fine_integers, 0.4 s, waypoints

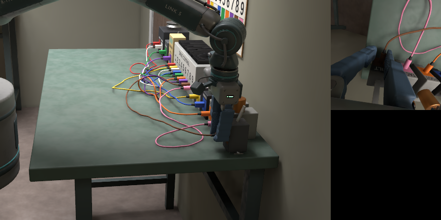R 591 -464 44, 2 7 -100, 25 96 7, 24. Base. Camera -11 -1378 520, 41 83 -36, 90 -43 4
59100,-46353,4356,4007,31063,1096,2443,0,0,0

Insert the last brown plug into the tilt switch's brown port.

58337,-46146,6507,4013,31071,1100,3155,27,-9,4
